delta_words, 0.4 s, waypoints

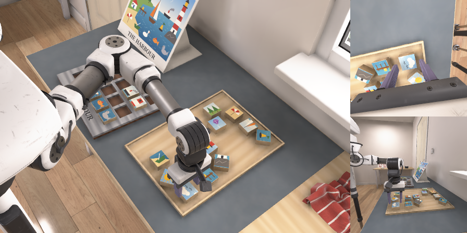R 58 927 528, 0 100 0, -79 0 -62, 55. Base. Camera 982, 2 76 64, 100 -3 0

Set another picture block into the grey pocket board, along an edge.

R right 1 down 24 away 1 tipaway 0
